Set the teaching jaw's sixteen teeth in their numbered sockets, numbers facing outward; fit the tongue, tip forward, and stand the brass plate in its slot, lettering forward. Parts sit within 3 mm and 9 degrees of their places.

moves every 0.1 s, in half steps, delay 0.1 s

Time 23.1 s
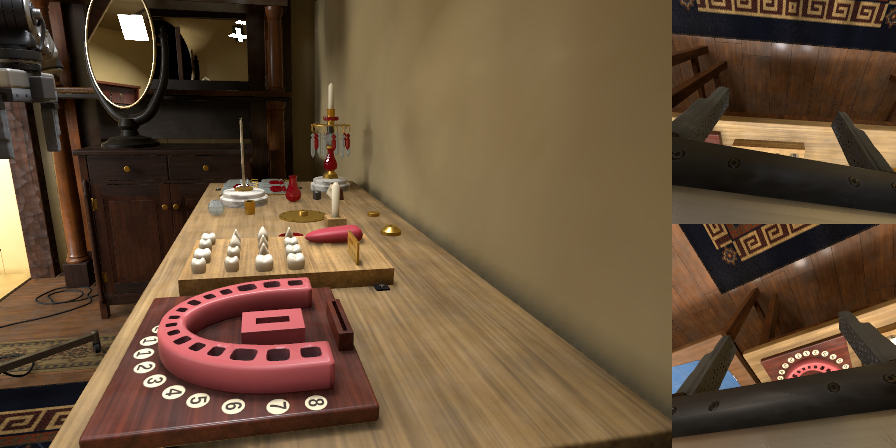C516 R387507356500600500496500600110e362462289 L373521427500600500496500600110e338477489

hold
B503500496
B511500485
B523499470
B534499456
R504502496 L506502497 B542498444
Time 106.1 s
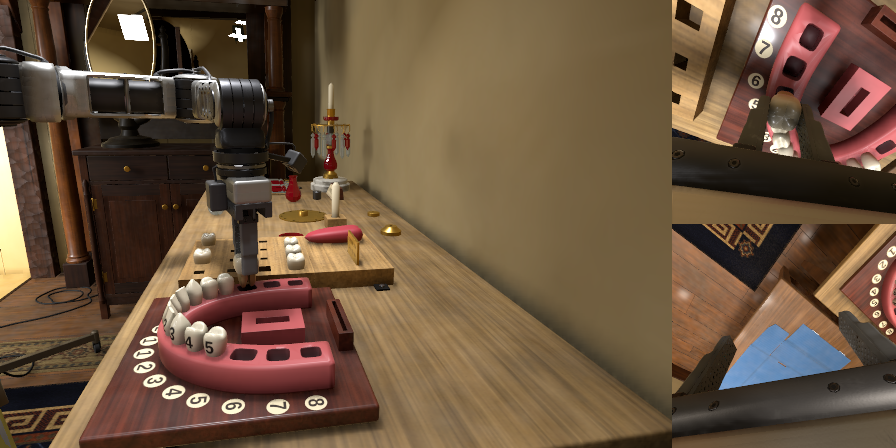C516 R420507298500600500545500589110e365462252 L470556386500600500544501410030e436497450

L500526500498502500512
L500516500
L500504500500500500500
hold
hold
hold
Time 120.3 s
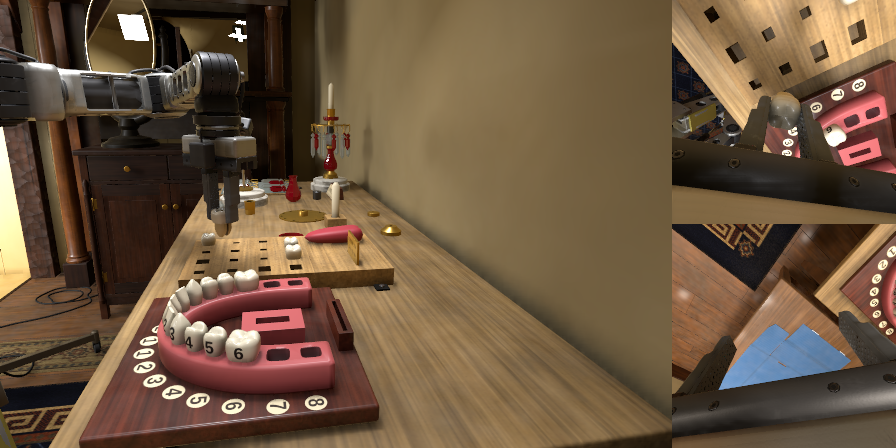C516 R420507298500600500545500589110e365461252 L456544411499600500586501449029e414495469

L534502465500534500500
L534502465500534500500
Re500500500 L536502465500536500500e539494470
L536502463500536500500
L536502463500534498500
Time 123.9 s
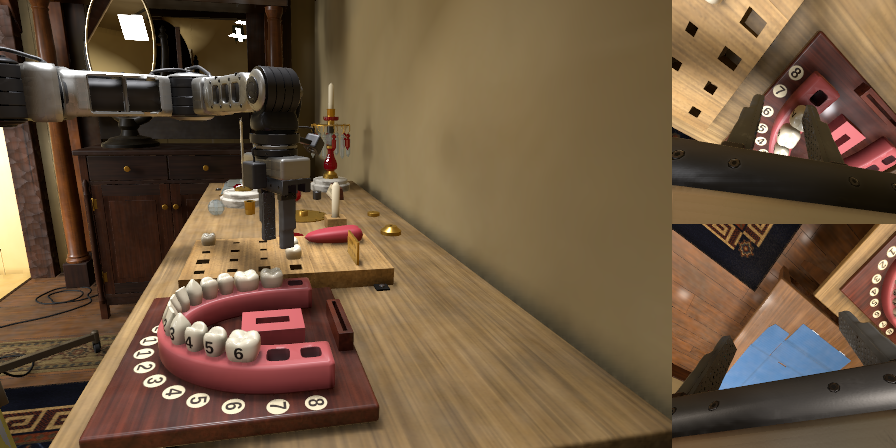C516 R420507298500600500545500589110e365461252 L479550402500600500565500424042e431496456

L502506542500462500500
L504506541500462500500
L504506541500462500500
L504508543500462500500
L502508542500462500500
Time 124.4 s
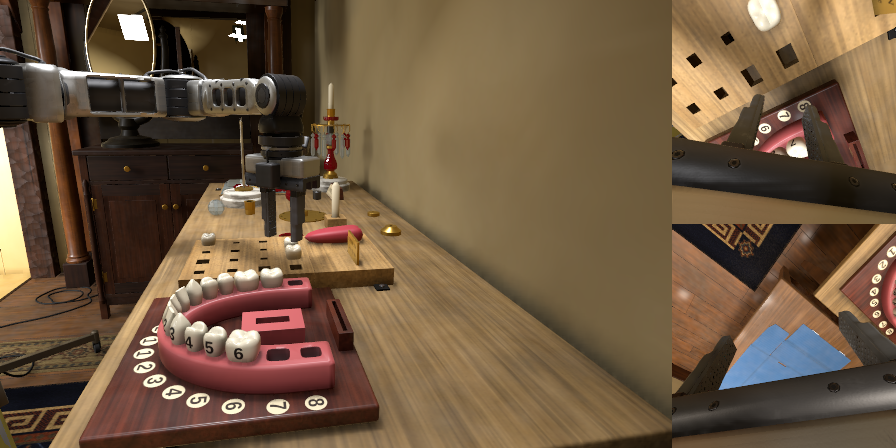C516 R420507298500600500545500589110e365461252 L480552413500600500588500453042e426497461

L502508542502462500500
L502508540502462500500
L502510540500462500500
L502512540500462500500
L502514540500462500500
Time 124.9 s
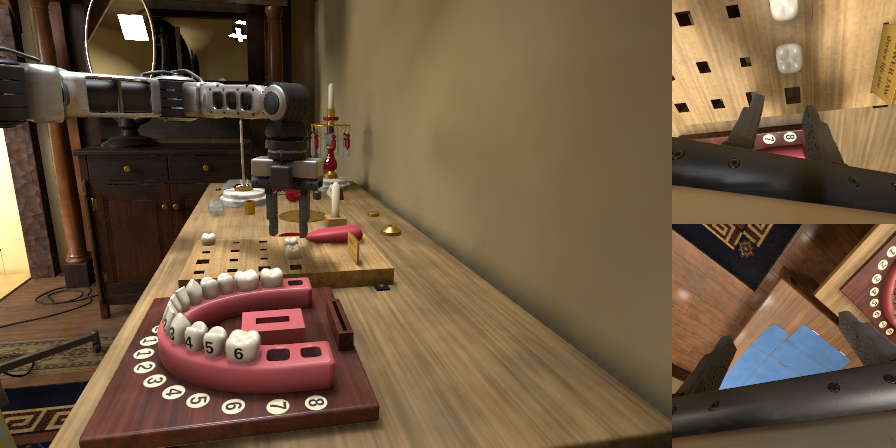C516 R420507298500600500545500589110e365461252 L480554425500600500599500488042e421497465

L502516538500464500500
L503514528500470500500
L502510518500480500500
L501504510500490500500
hold
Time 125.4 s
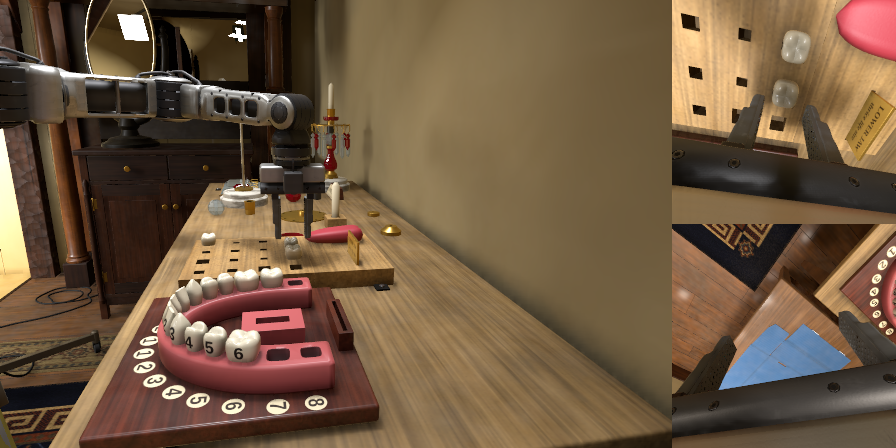C516 R420507298500600500545500589110e365461252 L481558434500600500598500518042e418497467

L500500500
hold
L500504500
L500524500
L500546500
L500544500
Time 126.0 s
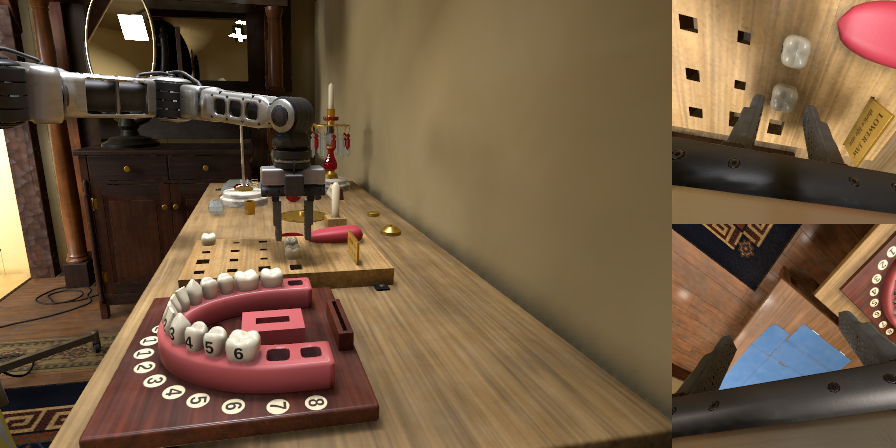C516 R419507298500600500545500589110e365461252 L481560434500600500598500519042e418497467

L500528500
L500512500
hold
L500500500
L500500500500500500460
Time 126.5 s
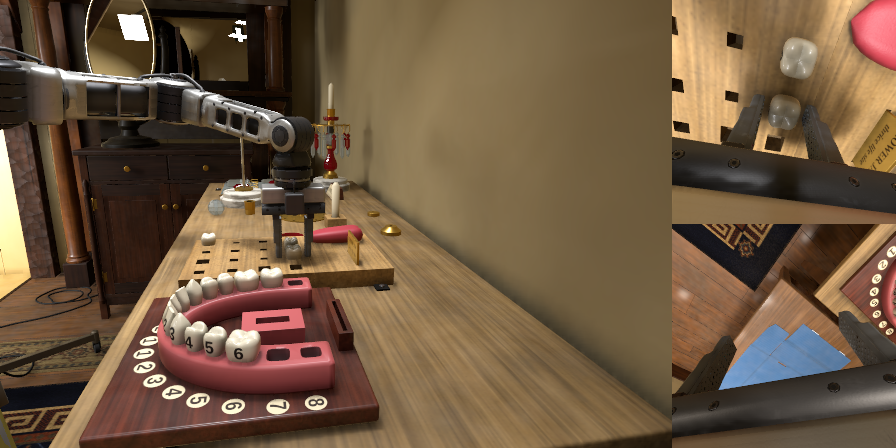C516 R420507298500600500545500589110e365461252 L481567434500600500598500519042e418498467

L500500500500500500460
L500500500500500500469
hold
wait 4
L500480500
L500458500
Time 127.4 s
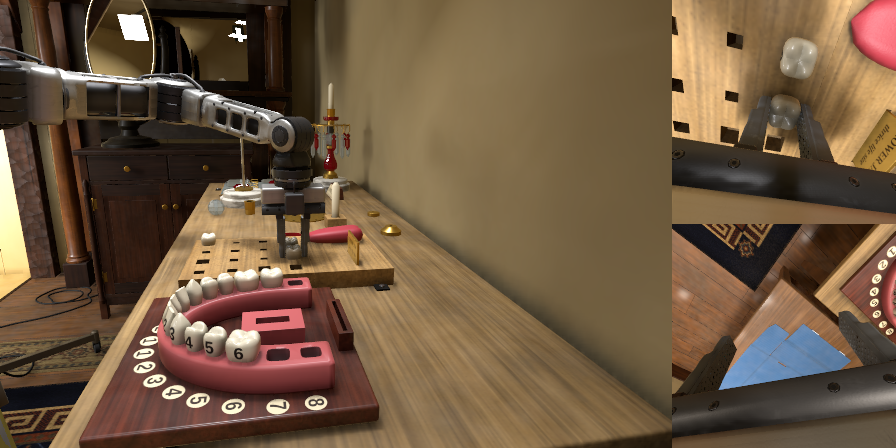C516 R420507298500600500545500589110e365461252 L481566434500600500598500519029e418498467

L500440498500492500500
L499430492502482500500
L500430476500474500500
L502438458500468500500
L506454442500466500500e530492479
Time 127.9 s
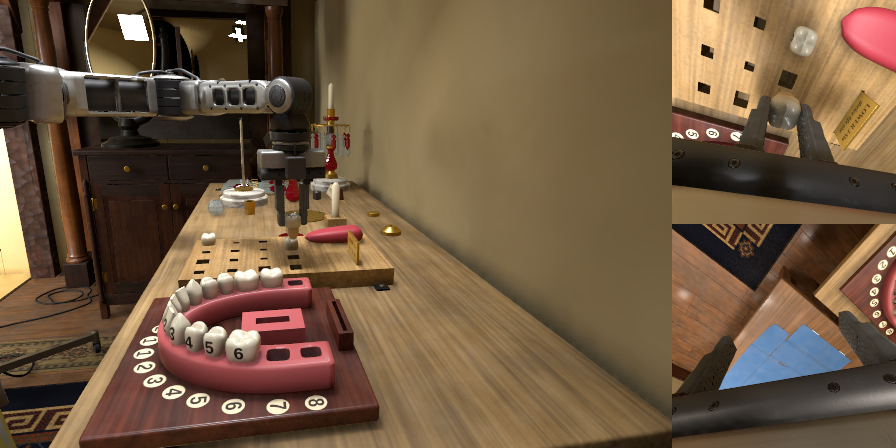C516 R419507298500600500545500589110e365461252 L481549431500600500594500534029e418496467

Re500496500 L507472428500464500500e537490472
L506488420500464500500
L504496418500464500500
L504502420500464502500
L506504420498466500500
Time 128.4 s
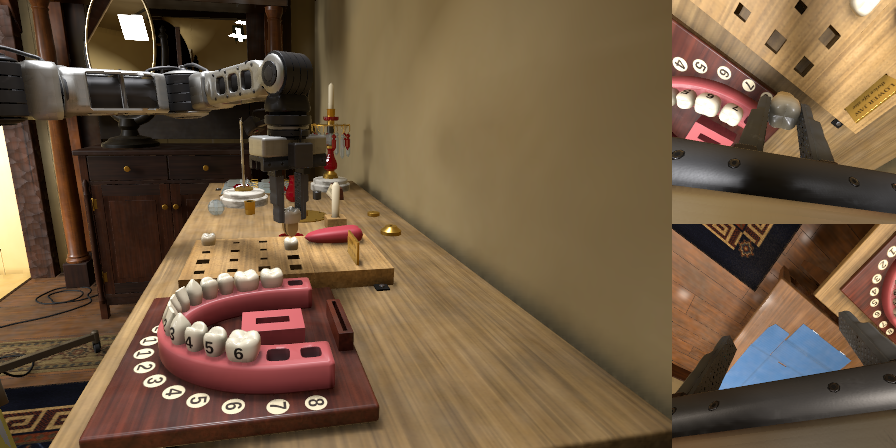C516 R420507298500600500545500589110e365461252 L482544410500600501578500563029e428495459

L506502418498466500500
Re500502500 L506500418500464500500e539494452
L506502420500464500500e537492450
L506502420500464500500
L506502420500464500500
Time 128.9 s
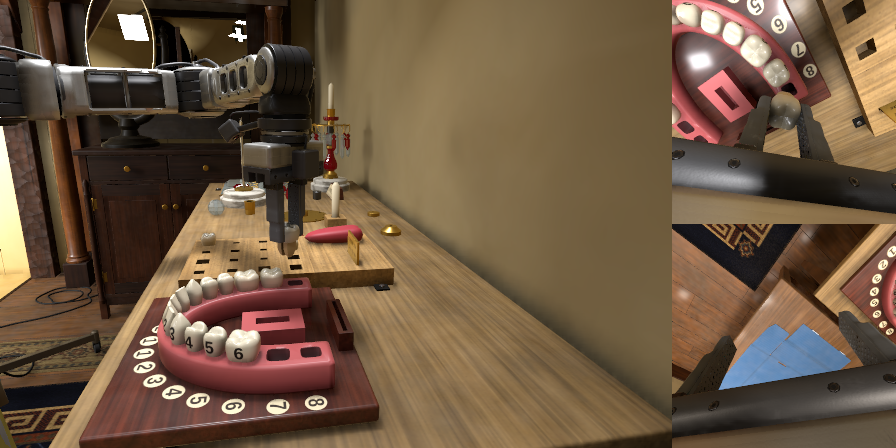C516 R420507298500600500545500589110e365461252 L484545388500600500552500585029e439494446

L506502420498464498500
L506502420498464498500
L506500418500464500500
L506502418500464500500
L504502420500466500500e519494430
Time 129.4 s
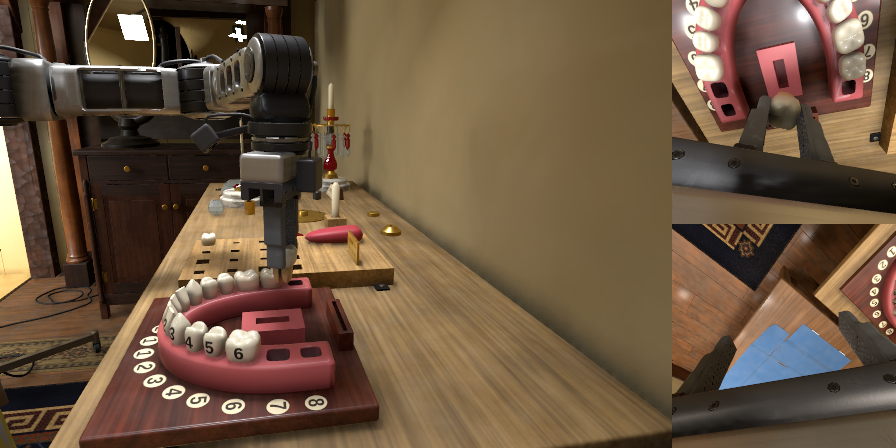C516 R420507298500600500545500589110e365461252 L485545366500600500521500598029e448495429

L504502420498466500500
L506500422498466500500
L504502438500472500500
L504500458500482498500
L502500480500492498500
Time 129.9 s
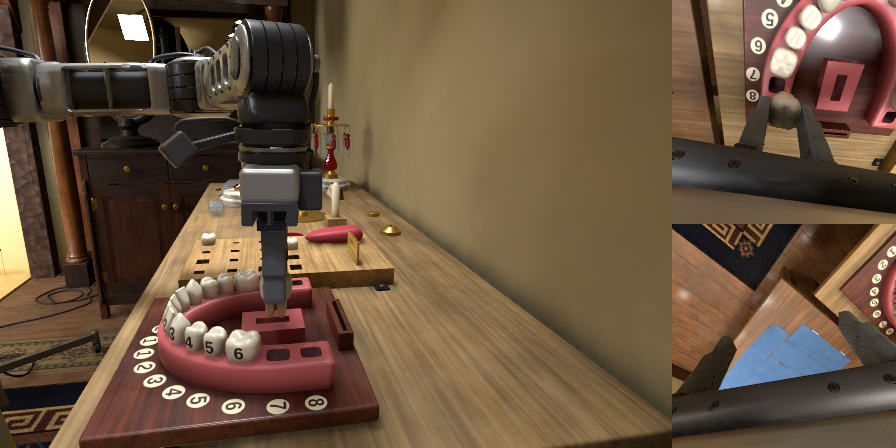C516 R420507298500600500545500589110e365462252 L486546346499600500491500600029e451494410

hold
hold
hold
hold
L500526500
L500554500500498500500
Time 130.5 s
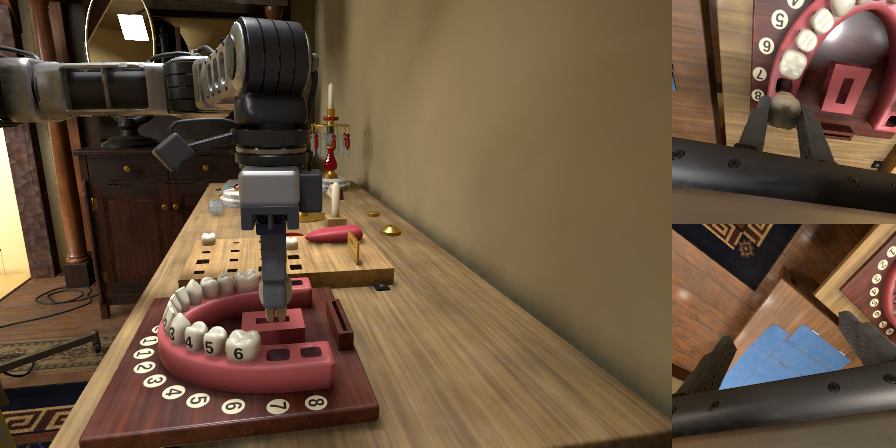C516 R419507298500600500545500589110e365462252 L487546344500600500489500599029e451494407

L502562500
L502552500
L500538500
L500526500500500500513
L500514500
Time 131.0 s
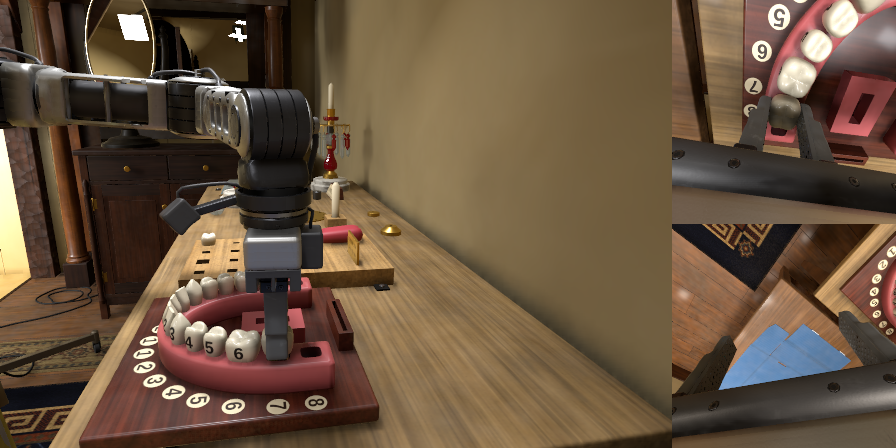C516 R420507298500600500545500589110e365462252 L487560345500600500488500599029e451501407

hold
hold
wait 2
L500476500e500482504
L498452504500502500500e501470506
L490442523500512500500
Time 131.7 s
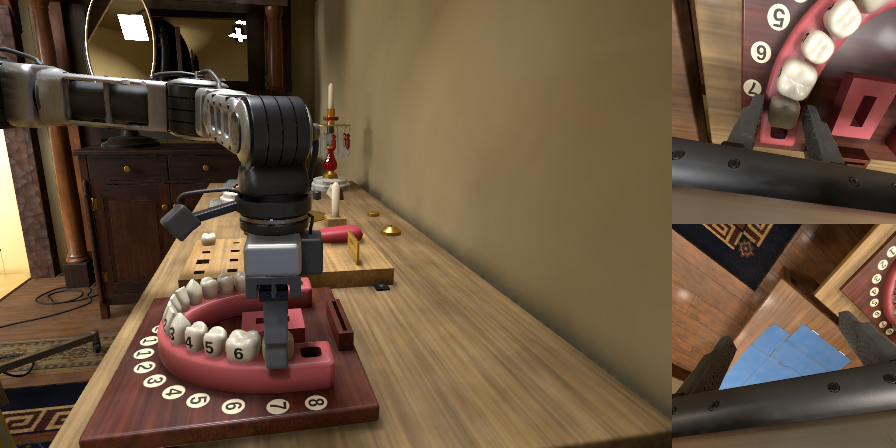C516 R420506298500600500545500589110e365461252 L487559345500600500488500599042e451500407

L477450546500524500500
L466468573500532500500
L457488590500536500500
L454500598500538502500
L454506598500538502500
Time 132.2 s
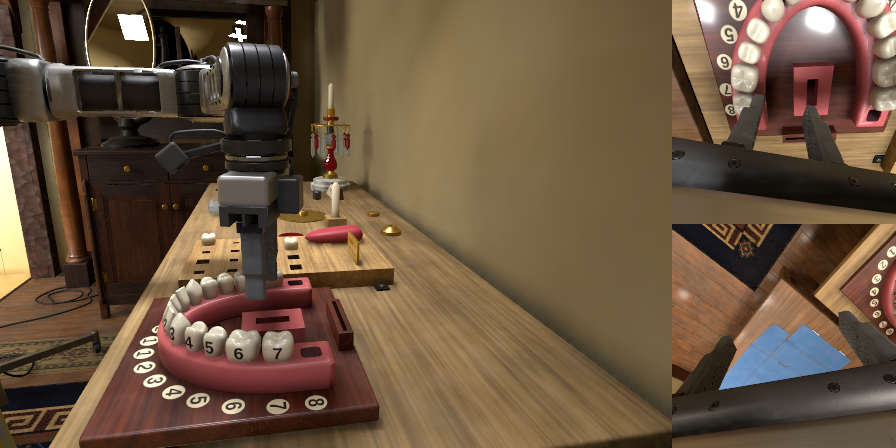C516 R420507298500600500545500589110e365461252 L480549359501600500511500599042e449496425

L452508598500538500500
L452506598502538500500
L454506598502538502500
L454508598502538502500
L452508600500540502500
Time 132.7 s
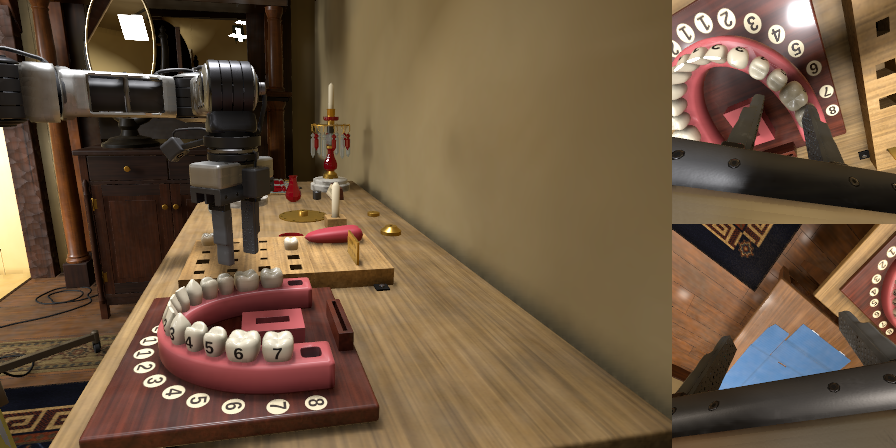C516 R419507298500600500545500589110e365461252 L467550386500600500546500589042e435497451

L452506600500540502500
L454506598500538500500
L454506596502538500500
L454506598502538500500e400494550
L454504598500538500500e395500544
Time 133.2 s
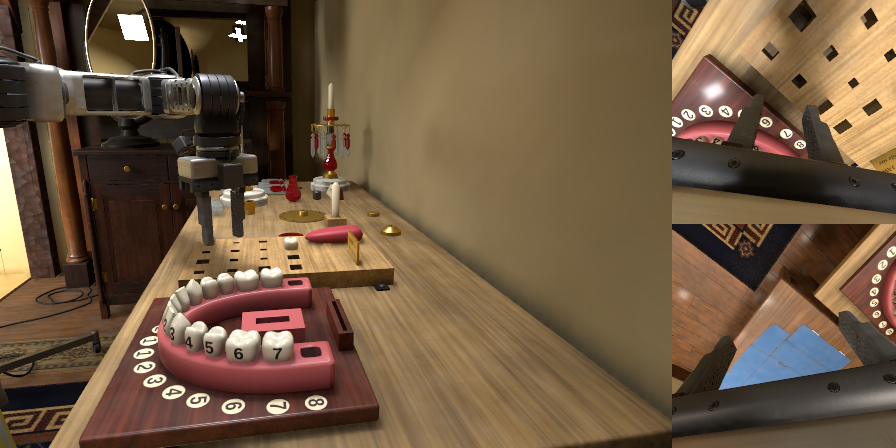C516 R420507298500600500545500589110e365461252 L454552414500600500575500566042e411495471

L452506598500538500500
L452508598502540500500
L454512598502540502500
L456516592500538502500e407500505
L465520571500530500500
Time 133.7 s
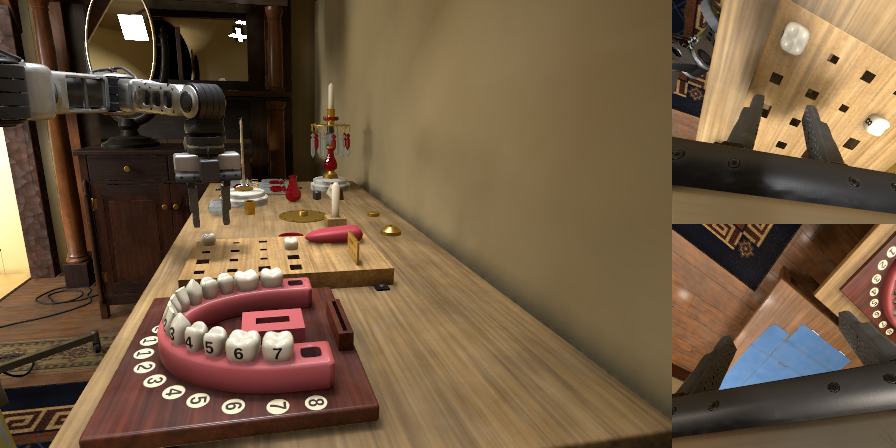C516 R419507298500600500545500589110e365461252 L442554441500600500594500535042e381494479

L477520546502520500500
L490512523502510500500
L497504508
hold
hold
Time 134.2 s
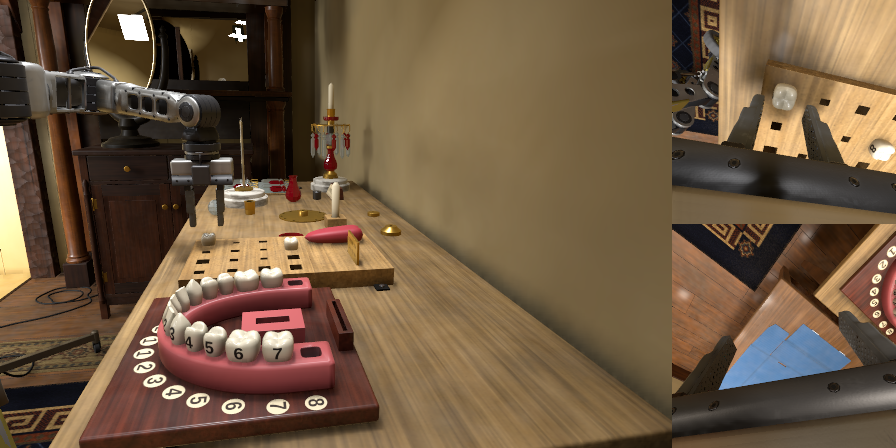C516 R420507298500600500545500589110e365461252 L436558452500600500598500519042e370494479

L502524500
L502546500
L500544500
L500528500
L500512500500502500500
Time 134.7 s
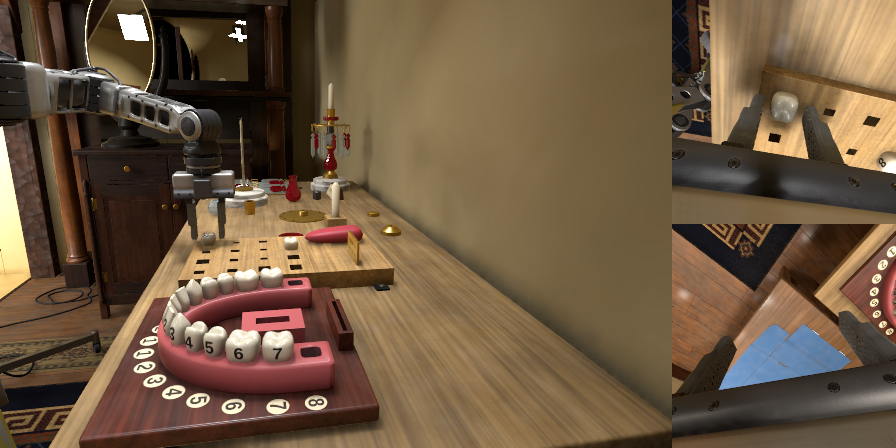C516 R420507298500600500545500589110e365461252 L436565452500600500598500519042e372494479

hold
hold
L500500500500500500460
L500500500500500500460
L500500500500500500460
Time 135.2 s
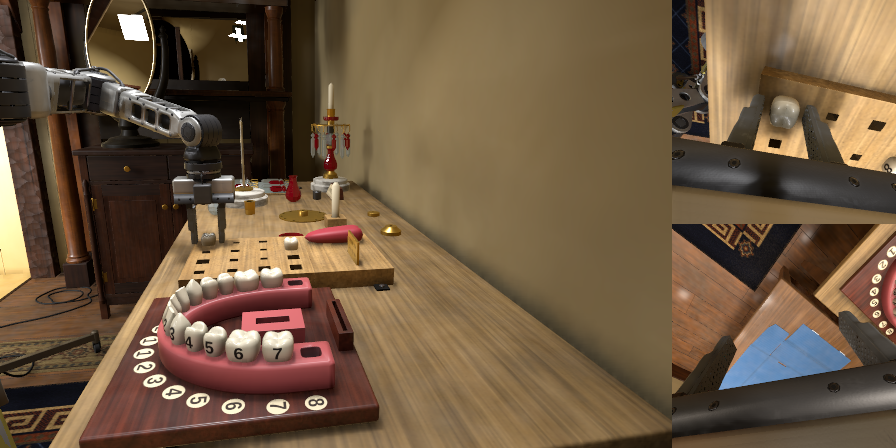C516 R420507298500600500545500589110e365461252 L436567452500600500598500518040e372494479

hold
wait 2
L500480500
L500458498e490504499
L500442498500508500500e488504499
Re500498502 L505434494500518500500e496502500
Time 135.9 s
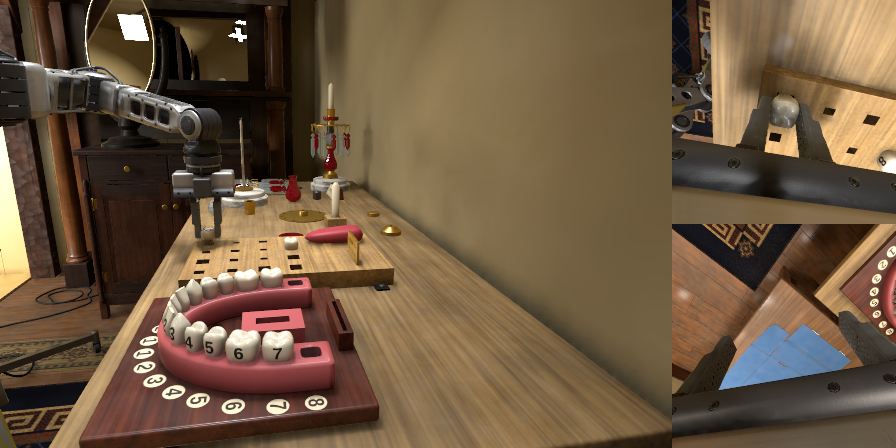C516 R420507298500600500545500589110e365461252 L436562452500600500598500518027e371494479

Re502506500 L511434487500528500500
L521442474500534500500
L532456461500538500500
L541470454500538500500
L545484448500536500500
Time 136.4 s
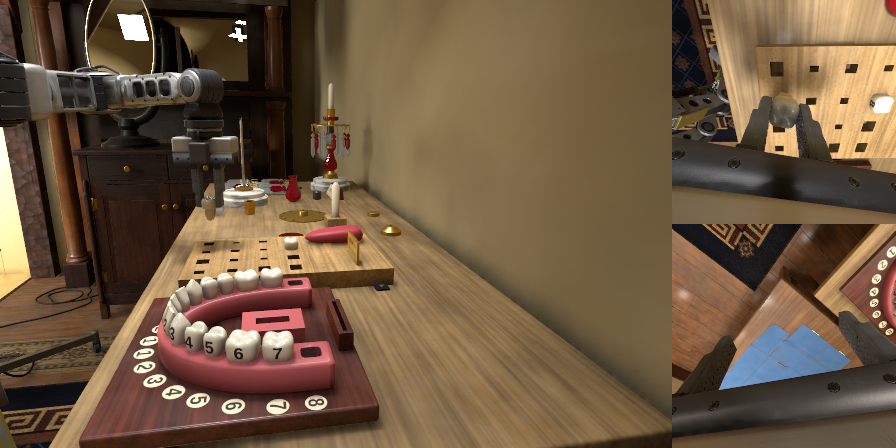C516 R419506298500600500545500589110e365462252 L441546446500600500600500491027e377494480

L546494446500536500500
L546500444500538500500
L546502444500538500500
L546502444500536500500
L546502446500536500500
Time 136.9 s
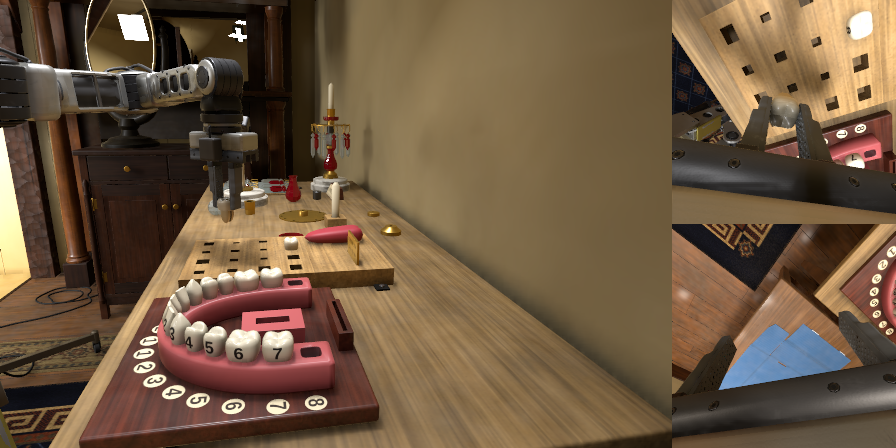C516 R420507298500600500545500589110e365462252 L453544432500600500590500457027e397494477

L546502446500536500500
L546502446500536498500
L546502446498538498500
L546502444498538500500
L546502444500536500500
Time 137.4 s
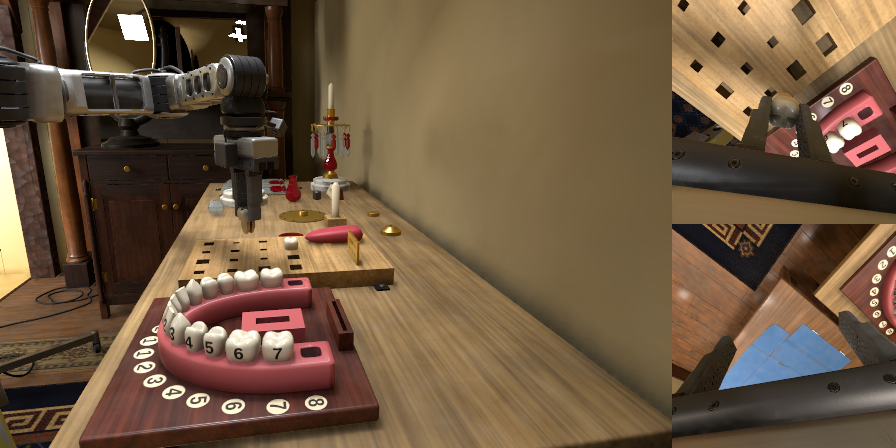C516 R420507298500600500545500589110e365462252 L466545416500600500570500428027e416496468

L548502447500536500500
L548502447500536498500e553498455
L546502444500536498500e551496453
L546500444500538498500e547498451
L543500448500536500500
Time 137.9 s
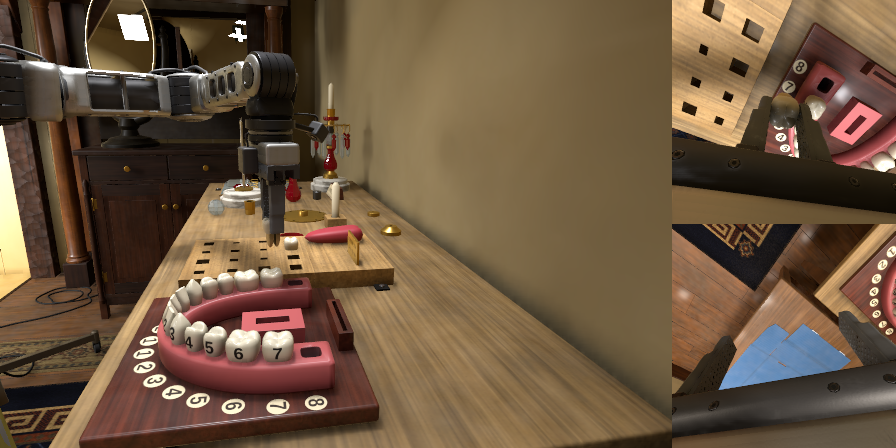C516 R420506298500600500545500589110e365461252 L478545401500600500541500409027e432496456

L534500459500528500500
L523502472500518500500
L511500487498510498500
L504500496
L500500500500500500500
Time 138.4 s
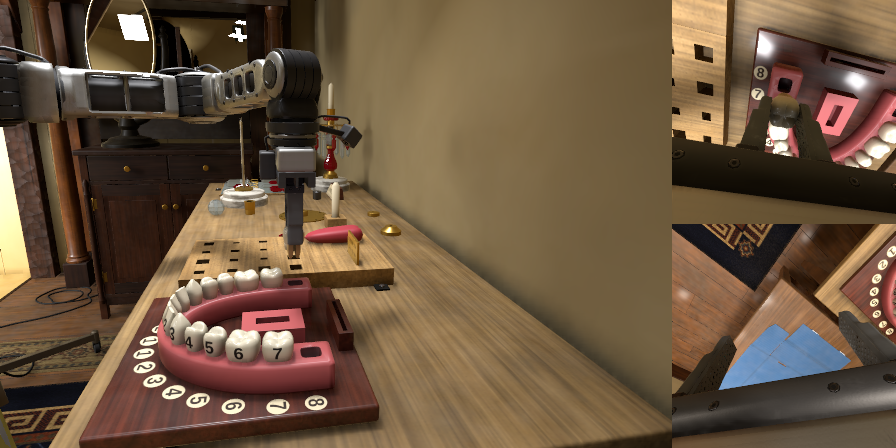C516 R420507298500600500545500589110e365462252 L486546391500600500519500402027e439497446

hold
hold
L500528500
L500554500
L500560502
